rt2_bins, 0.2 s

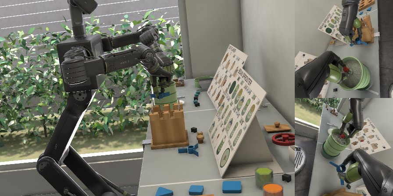R 398 -272 163, 0 1 -100, 51 86 0, 13, tips 15 26 124, 15 63 126, 7 45 63, -10 43 56, -22 42 51. L 411 -121 184, -1 0 -100, -64 76 1, 4, tips 16 -33 124, 16 -62 125, 6 -44 64, -10 -41 57, -21 -41 52. Base. Camera 487 -1898 583, -9 96 -26, 99 6 -13

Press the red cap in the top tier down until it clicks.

0 128 128 128 128 128 128 255 128 128 128 128 128 128 128 128 128 128 128 128 128 128 128 128 128 138 128 128 128 255 128 128 128 128 128 128 128 127 127 128 128 128 128 128 128 128 128 128
